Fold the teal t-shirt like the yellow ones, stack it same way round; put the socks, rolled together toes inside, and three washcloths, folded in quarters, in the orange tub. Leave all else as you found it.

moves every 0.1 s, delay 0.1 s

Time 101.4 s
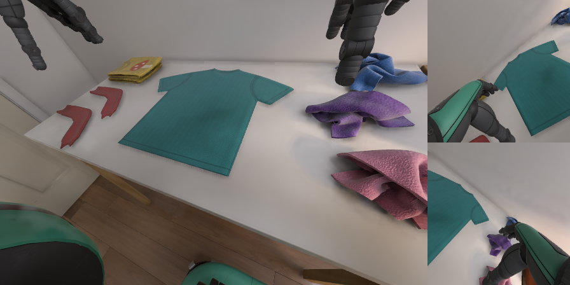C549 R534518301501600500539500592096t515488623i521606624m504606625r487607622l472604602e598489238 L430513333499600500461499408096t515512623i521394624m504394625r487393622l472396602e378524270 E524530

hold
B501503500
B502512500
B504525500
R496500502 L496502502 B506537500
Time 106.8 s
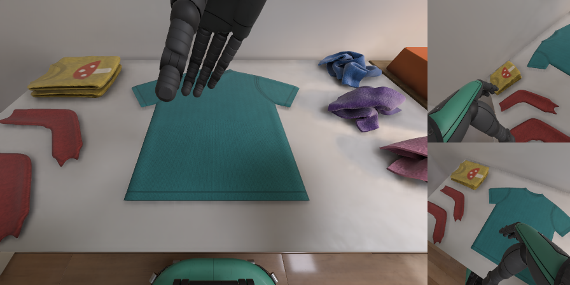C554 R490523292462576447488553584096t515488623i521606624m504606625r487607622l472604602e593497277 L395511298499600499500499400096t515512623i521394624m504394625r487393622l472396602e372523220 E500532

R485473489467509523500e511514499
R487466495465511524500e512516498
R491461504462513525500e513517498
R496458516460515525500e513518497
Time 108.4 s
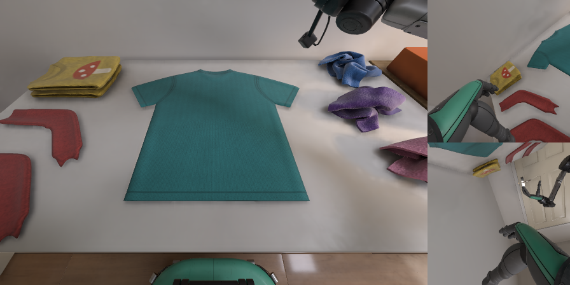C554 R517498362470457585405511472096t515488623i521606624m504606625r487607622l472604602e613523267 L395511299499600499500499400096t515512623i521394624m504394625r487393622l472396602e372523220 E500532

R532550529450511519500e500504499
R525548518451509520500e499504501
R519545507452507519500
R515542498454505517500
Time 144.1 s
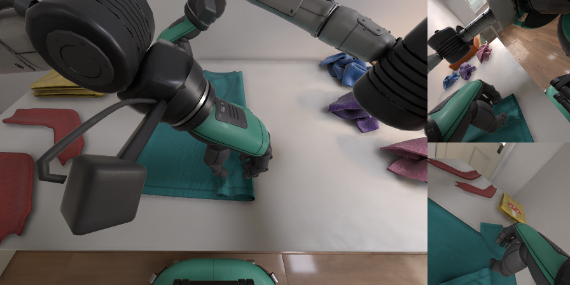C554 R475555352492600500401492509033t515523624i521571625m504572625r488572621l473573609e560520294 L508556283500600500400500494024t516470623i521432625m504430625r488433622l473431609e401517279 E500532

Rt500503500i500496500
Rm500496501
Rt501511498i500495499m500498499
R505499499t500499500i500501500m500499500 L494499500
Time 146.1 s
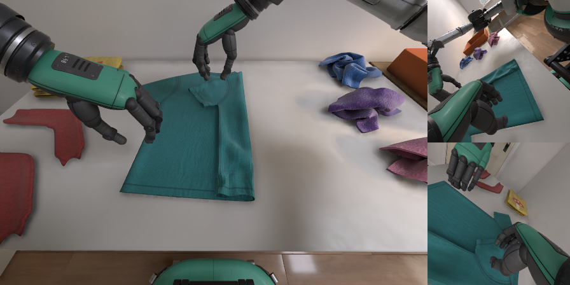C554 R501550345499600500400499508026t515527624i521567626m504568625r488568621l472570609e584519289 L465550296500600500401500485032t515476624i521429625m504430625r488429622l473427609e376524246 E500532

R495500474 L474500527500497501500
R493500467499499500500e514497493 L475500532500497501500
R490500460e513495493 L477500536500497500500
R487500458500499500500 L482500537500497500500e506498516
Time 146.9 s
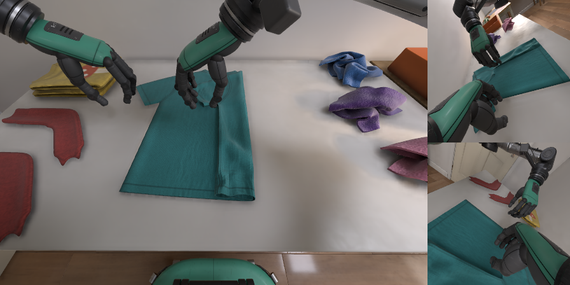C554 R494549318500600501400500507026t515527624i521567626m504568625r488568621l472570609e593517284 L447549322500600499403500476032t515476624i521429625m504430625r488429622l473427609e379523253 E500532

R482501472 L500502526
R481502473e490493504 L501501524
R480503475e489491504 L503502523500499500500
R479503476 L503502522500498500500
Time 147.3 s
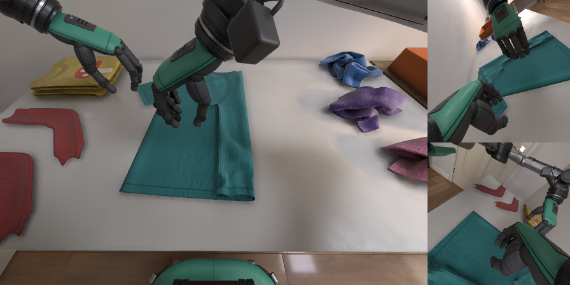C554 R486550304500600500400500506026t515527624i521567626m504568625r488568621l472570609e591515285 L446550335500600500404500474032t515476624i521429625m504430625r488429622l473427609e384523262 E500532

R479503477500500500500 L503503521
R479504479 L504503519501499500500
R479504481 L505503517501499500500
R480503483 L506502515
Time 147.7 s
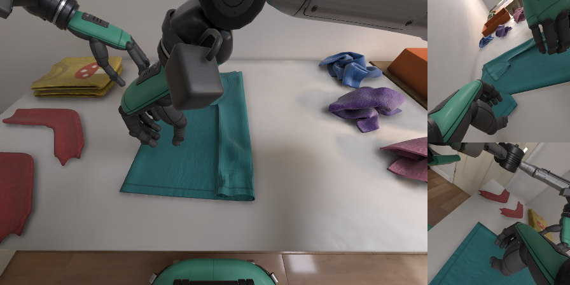C554 R477552294500600500400500506026t515527624i521567626m504568625r488568621l472570609e584512287 L448551344500600499404500472032t515476624i521429625m504430625r488429622l473427609e389524268 E500532

R481503484 L506502514501499501500
R483503486 L506502513
R484503488 L506502511500499500500
R489502492 L504502507
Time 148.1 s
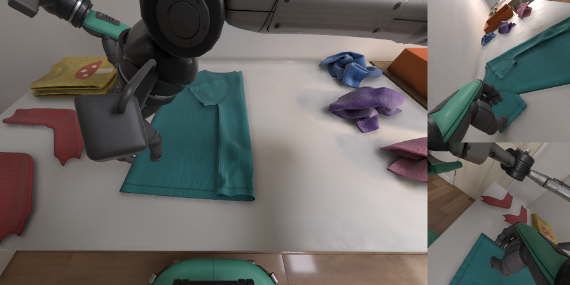C554 R469553287500600500400500506026t515527624i521567626m504568625r488568621l472570609e577511290 L450552351500600500404500471032t515476624i521429625m504430625r488429622l473427609e393524273 E500532

hold
hold
R500499500
hold
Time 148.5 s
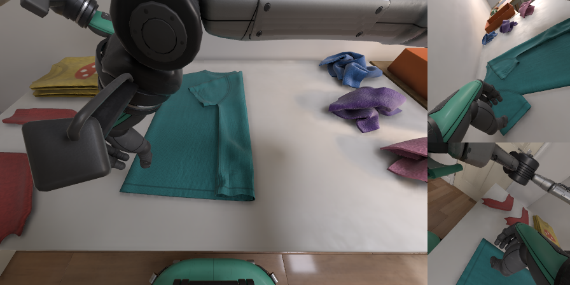C554 R466554285500600500400500506026t515527624i521567626m504568625r488568621l472570609e574510290 L451553353500600500405500470032t515476624i521429625m504430625r488429622l473427609e395524275 E500532

R500501500e500496499 L500501500
R499504499 L500504500e499498499
R498507498 L500508500
R496511497500501500500 L500510500
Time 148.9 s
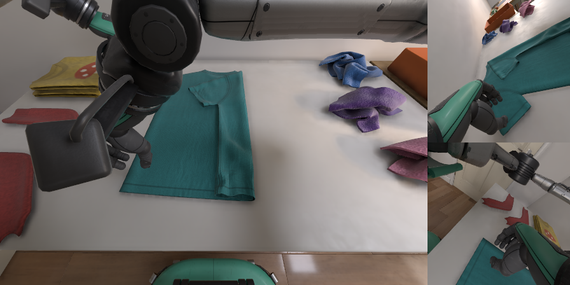C554 R466554285500600500400500506026t515527624i521567626m504568625r488568621l472570609e574509290 L451554353500600500405500470032t515476624i521429625m504430625r488429622l473427609e395524275 E500532

R496513496 L500513501
R496513496 L500514501
R496512497501501500500 L500513501
R497511498 L500511501
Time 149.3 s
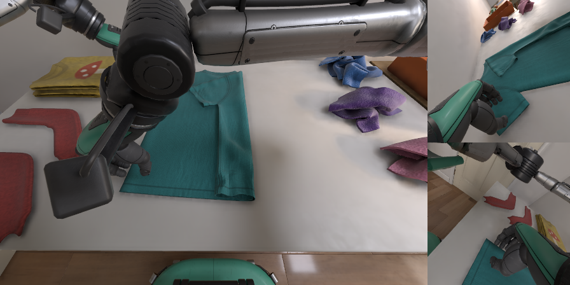C554 R464560283500600500400500507026t515527624i521567626m504568625r488568621l472570609e572511291 L452559353500600500405500470032t515476624i521429625m504430625r488429622l473427609e394526274 E500532

R497508498 L500508500
L500504500
L500501500
hold
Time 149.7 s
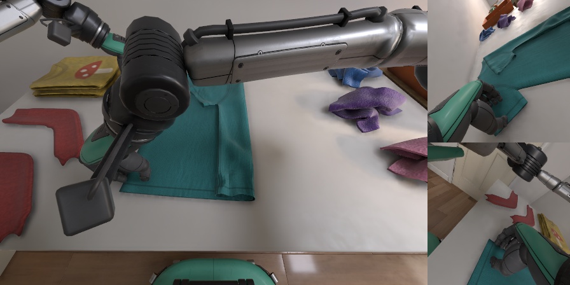C554 R463563283500600500400500508026t515527624i521567626m504568625r488568621l472570609e571512291 L452563353500600500405500470032t515476624i521429625m504430625r488429622l473427609e394527274 E500532

hold
hold
R500502499 L500501500
R500503499 L500502499
R500503500 L500503499
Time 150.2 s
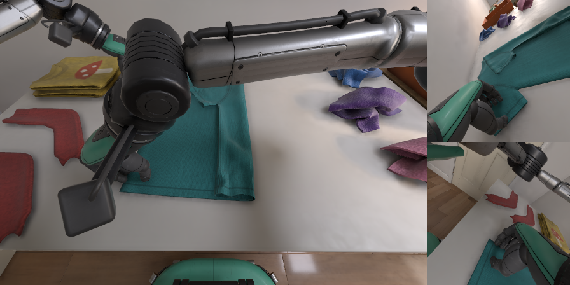C554 R463564283500600500400500508026t515527624i521567626m504568625r488568621l472570609e571512292 L452564353500600500405500470032t515476624i521429625m504430625r488429622l473427609e394527274 E500532

R500503500 L500503500
R500503500 L500503500
R500503500 L500504500
hold
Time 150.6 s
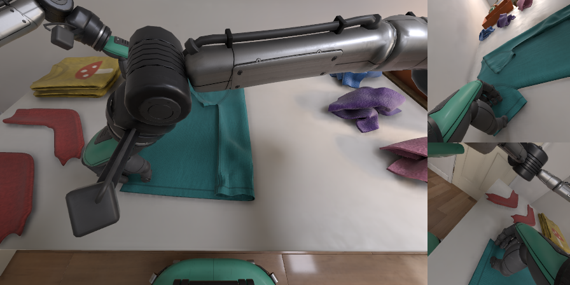C554 R462565283500600501400500508025t515527624i521567625m504567625r488568621l472570609e571513292 L452564353500600500405500470032t515477624i521430625m504430625r488429622l473427609e394528274 E500532

R501504500 L500504500
R501503500t499500501
hold
Li500500501m500500501
hold
Rt500499500 Lt500500501
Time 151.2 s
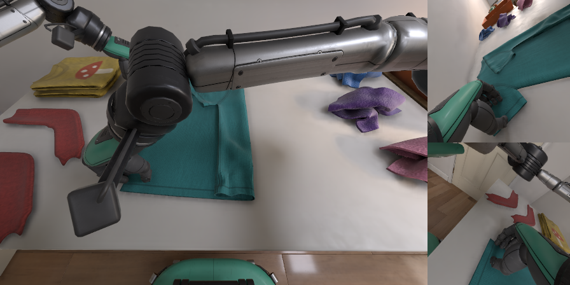C554 R463564283500600501400500508025t515527625i521567625m504567625r488568621l472570609e571513292 L452564354500600500405500470032t515477624i521430625m504430625r488429622l473427609e394528275 E500532

Li501500500
Rt500498500
L500505500500500500500m500499500
hold
Li500499500
Rt500503500i500496500m500496500r500496500l500496500 Lt500494500i500505500m500504500r500505500l500504500
R502503500t500505500i500495500m500495500r500495500l500495500 L501505501t500493500m500505500l500505500
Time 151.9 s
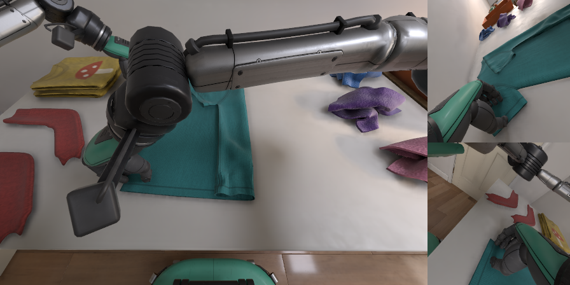C554 R463565283500600501400500508025t515527624i521567625m504567625r488568621l472570609e571513292 L452564354500600501405500470032t515477625i522430626m504430625r488429622l473427609e394528274 E500532

R503503500i500494500m500495500l500495500 L503504501i500506500m500505500r500506500l500505500
R504503500t500505500i500494500m500495500r500495500l500495500 L504504501t500492499i499506500m500505500r500506500l500505500
R504503501t500505500i500494500m500495500r500495500l500495500 L504504502t501492499i499506500m500505500r500506500l500505500
R504503500t500505500i500494500m500495500r500495500l500495500 L504504502i500506500m500505500r500506500l500505500
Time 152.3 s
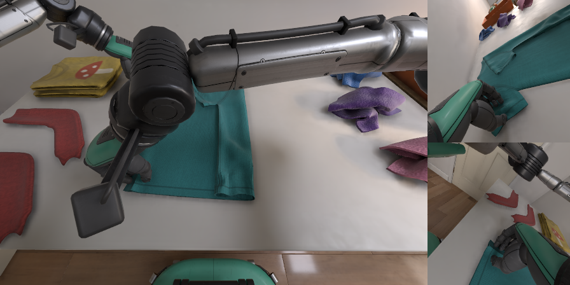C554 R463564283500600501400500508017t515530625i521562626m504562625r488564621l472565609e572513292 L452564354500600501405500470022t514473625i521436626m504435625r488435622l472432609e394528275 E500532

R504503500t500505500i500494500m500495500r500495500l500495500 L504504501t501495500i500507500m500505500r500506500l500506500
R504503500t500505500i500494500m500495500r500495500l500495500 L504504501t500496500i500506500m500505500r500506500l500506500
R503503500t500505500i500494500m500495500r500495500l500495500 L504504501t500496500i500507500m500505500r500506500l500506500
Rt500505500i500493499m500495500r500495500l500495500 L504504501t500495500i500507499m500505500r500506500l500506500
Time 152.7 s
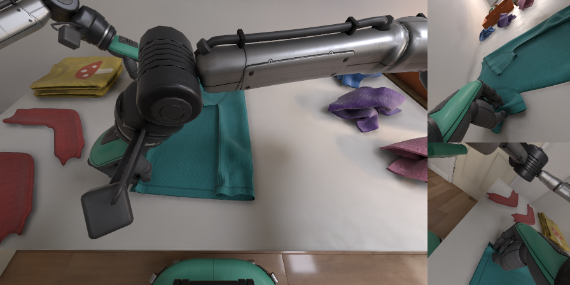C554 R465564283500600501400500508005t515536625i521555626m504556625r488557622l472559609e573513291 L454564354500600501405500470009t515466625i521443626m504441625r488443622l472439609e395528276 E500532

Rt500506500i500493498m500494500r500495500l500494500 L504504501t500494500i500507499m500505500r500506500l500506500
Ri500496499m500494500r500495500l501494500 L504505501t500495500m500505500r500506499l500506500
Rt500506498i500495498m500497498r500495500 L504505501t501498499i500504499m500506500l501506500
Rt502521492i499487495m501494496 Li500503499m500506500
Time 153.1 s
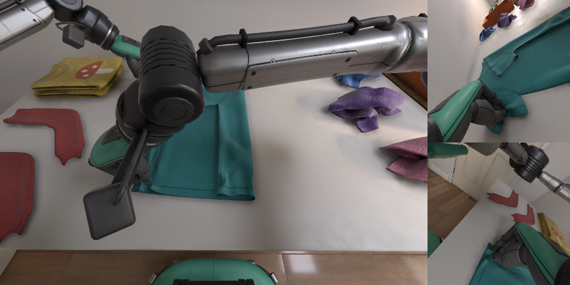C554 R465564283500600501400500508000t515537626i521552626m504552627r488550622l472551610e574513291 L456564355500600501405500470001t514465626i521450625m504448626r487451622l472447610e396528277 E500532

Rt504533485i497480491m501491494 L501504501t502483495i499506498m500503498r500501500
R501503501t505540480i496477489m501488494 Lt503469489i498512495m501505496
Lt505458481i498519491m501507494
Rt506538480 Lt506459480
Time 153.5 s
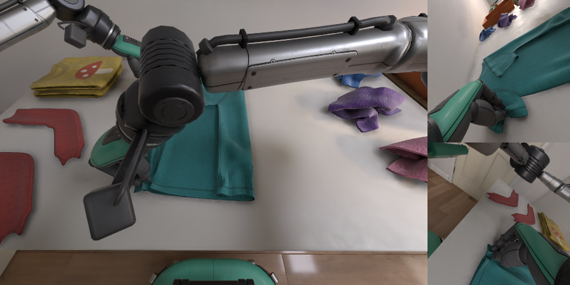C554 R465564282500600501400500508000t514539625i523551626m504552626r488547622l473549609e574513291 L456564355500600501405500470000t514465625i521451625m504451626r487453621l473451610e396528277 E500532

Li500521490
Lm501510495
hold
hold
hold
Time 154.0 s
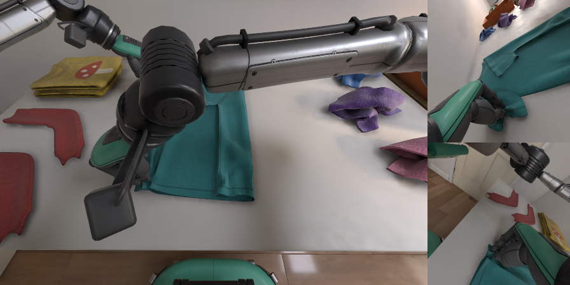C554 R465564282500600501400500508000t513540625i522551626m503552626r488547622l473549609e574513291 L456564355500600501405500470000t514462625i521450626m506449626r487453621l473451610e396528277 E500532

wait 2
R501501501 L502500500
R501500501499500501500 L504496500499501501500
R502499501500500502500 L505491500499502502500
R503497500500500503500 L506488500500502502500
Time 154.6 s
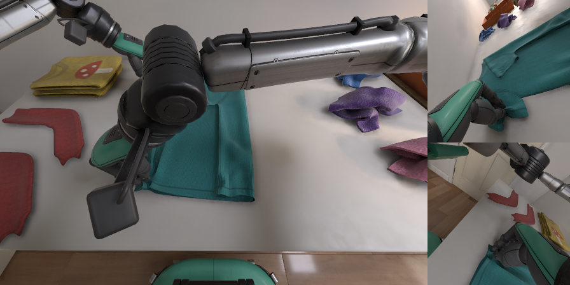C554 R466564282499600500400499508000t513540625i522551626m503552626r488547622l473549609e574513291 L457563355499600500404499471000t515462625i521450626m506449626r487453621l473451610e397527277 E500532

R503495500500500503500 L506487499500502503500
R503495499500500503500 L507487499500502503500
R503496500500500503500 L508487500500502503500
R503496500499500503500 L509488500499503503500
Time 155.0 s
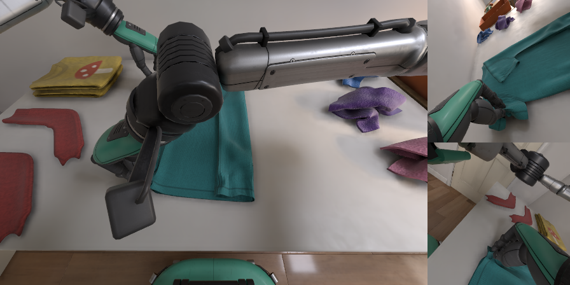C554 R467562282494600500400494508000t513540625i522550626m503553626r488547622l473549609e577514290 L460557355495600500404495474000t515462625i521450626m506449626r487453621l473451610e400525279 E500532

R504495499499500503500 L511489500499503503500
R505495499500500504500 L512489500500503504500
R506495500500500504500 L514489499500504505500
R507496500500500505500 L516489499499504505500
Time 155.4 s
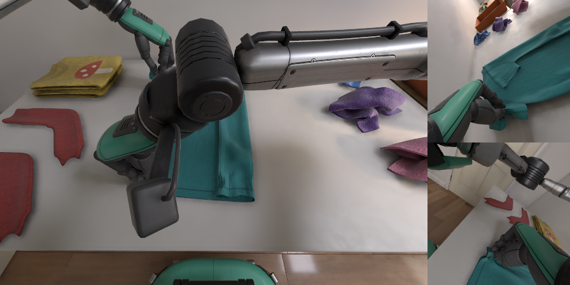C554 R468560282490599500401490508000t513540625i522550626m503553626r488547622l473549609e581515289 L463553355490600499403490478000t515462625i521450626m506449626r487453621l473451610e404522282 E500532

R507496499500500505500 L517490499499504505500
R508495499500500505500 L518490499499504505500
R508495499500500505500 L520491499500504505500e519488508
R509497500500500505500 L521493499500504505500
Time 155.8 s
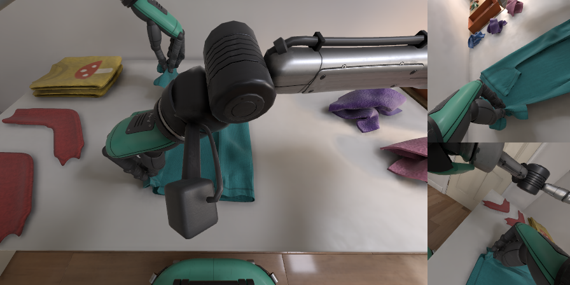C554 R471558282482598500402482508000t513540625i522550626m503553627r488547622l473549609e587518287 L471548354482598499403482484000t515462625i521450626m506449626r487453621l473451610e412518286 E500532

R509498500500500505500 L521494499500504505500
R508499499500500505500 L520497499499504505500
R508500499500500507500 L520500499499505506500
R508500499500500507500 L520502499499505507500
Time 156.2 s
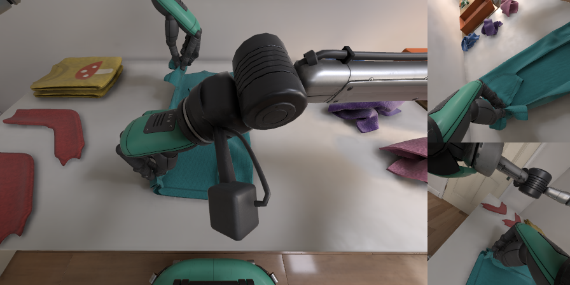C554 R475558282474597500404474508000t513541625i522550626m503553627r488547622l473549609e594521283 L480546354474597500404475491000t515462625i521450626m506449626r487453621l473451610e421515290 E500532

R508501499499500507500 L521504499498505507500
R507501499500500508500 L521506499498505507500
R507502500500500508500 L520507499499505507500
R507502500500500507500 L518508498499504507500
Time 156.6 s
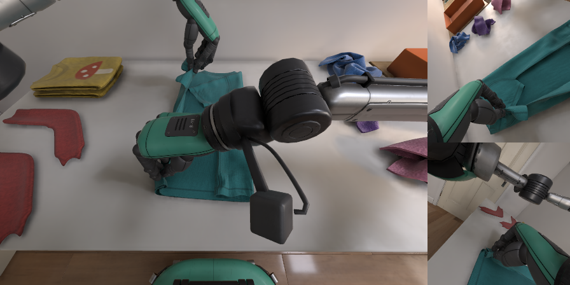C554 R478558282463593500407463508000t513541625i522550626m503553627r488547622l473549609e601525279 L488548354464593499407464499000t515462625i521450626m506449626r487453621l473451610e433513293 E500532

R507502499500500507500 L517508498499504507500
R506502499500500507500 L515508498499504506500
R506502499500500507500 L514509499499504506500
R506503500500500507500 L513510499498503506500
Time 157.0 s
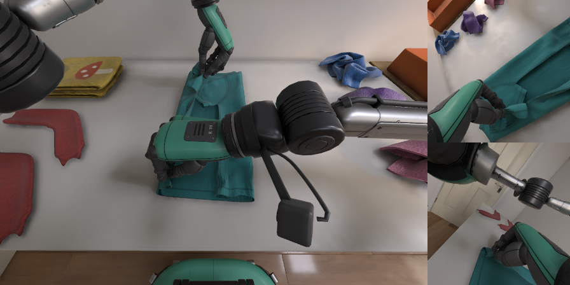C554 R480558282453588500412453508000t512541625i522550626m503553627r488547622l473549609e607530274 L495552353455590500411455505000t515461625i521450626m506449626r487453621l473451610e444513294 E500532

R505504499500500507500 L512511499498503506500
R505504499500500507500 L511511499499503505500
R504504499500499506500 L509511499499503505500
R504504499500500506500e507504491 L508510499499502505500
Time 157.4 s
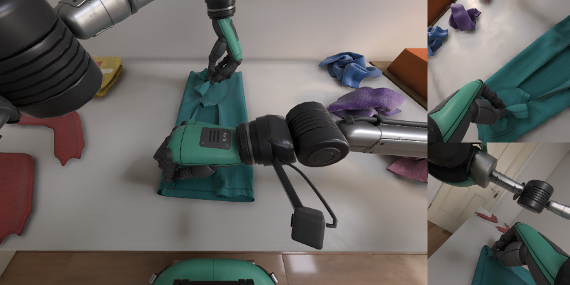C554 R482559282445584501417446508000t512541625i522550626m503553627r488547622l473549609e611534268 L499556353449586500414449510000t515461625i521450626m506449626r487453621l473451610e455514293 E500532

R504504500500500505500 L507509499499502504500
R503503500500500504500 L506508498499502503500
R501502500 L503504499500501502500
hold
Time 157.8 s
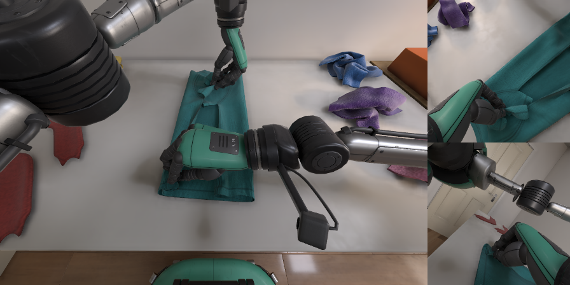C554 R483561282439579501421439508000t512541625i522550626m503553627r488547622l473549609e614536265 L502560352444583500418444513000t515461625i521450626m506449626r487453621l473451610e463516292 E500532

hold
hold
R501499499500500499500t506532483i497482491m502490494r500502500l499502500 L501500499500500499500t504466483i498518492m499508495r500498500l499498500
R501499499500500498500t504514493i498496497m501500497r499510501l498509501 L501499499500499497500t502485493i499501499m498497498r499489501l498489501
R501499499500500497500t503492499i499512500m501512498r500515501l498517501 L501499499501499496500t501508499i500487501m498486500r500479501l499481501
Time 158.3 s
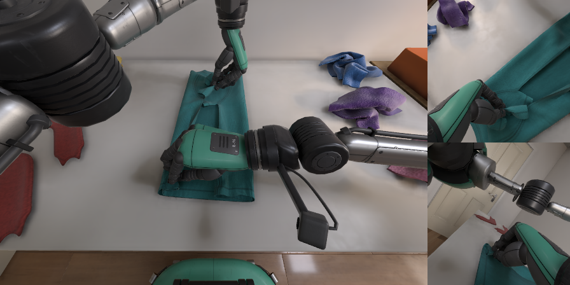C554 R483561282439579500421439508000t512541625i522550626m503553627r488547622l473549609e614536265 L502560353443582500418444513000t515461625i521450626m506449626r487453621l473451610e463516292 E500532

R501499500500500496500t503483500i499518500r500517500l500517500 L501499500501499496500t501518500i500482501m499481501r499478500l500479500
R502498500500500496500t504480501i500518499m501515500r501511499 L502499500501498495500t501522500i500482499m500483500r501485500l501486499e489497502
R502498500500500496500t501486501i500511500m500508501r500508499l501507499 L503498499501498495500t500513500m500491499r501493499l502494499
R502498499500500495500t500496500i500503500r500505500l501505499 L502498499501498495500t500504500i500495499m500498500l501496499
